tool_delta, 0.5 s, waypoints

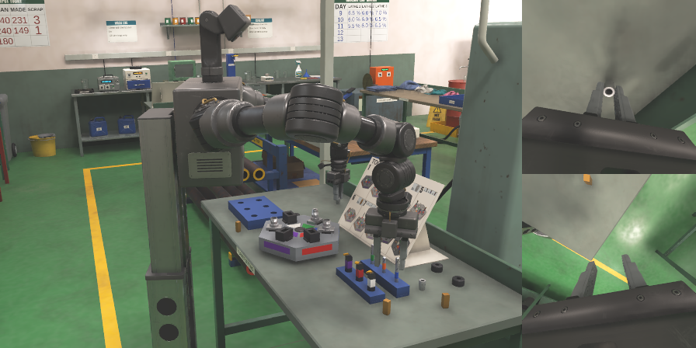R 283 518 1069, 0 100 0, 93 0 -36, 44. L 324 717 2142, 0 100 -1, 72 0 70, 19. Base. Camera 751, -1 27 96, 100 2 0

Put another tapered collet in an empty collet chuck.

R500500500 L466447450500500508481 B500500500
